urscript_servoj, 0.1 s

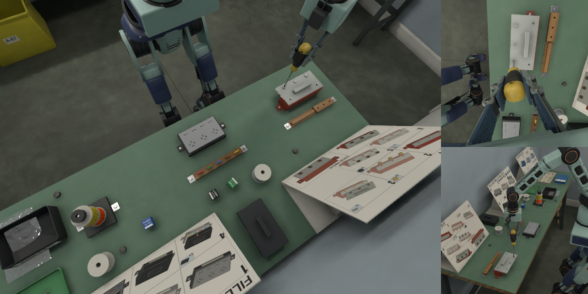R joints -45 26 -15 108 9 47 -82, 421 256 212, 1 0 -100, 95 31 1, 31. Torso joints 373. Base. Camera 681 -218 701, -26 21 -94, 52 85 5
servoj([-0.7877, 0.4611, -0.2566, 1.8766, 0.1564, 0.8159, -1.4355])
rq_move(199)
set_torso([0.373])
set_base([0.000, 0.000, 0.0000])

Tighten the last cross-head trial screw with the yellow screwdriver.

servoj([-0.8744, 0.4770, -0.3629, 1.8802, 0.2228, 0.8216, -1.0306])
rq_move(210)
set_base([0.000, 0.000, -0.0003])
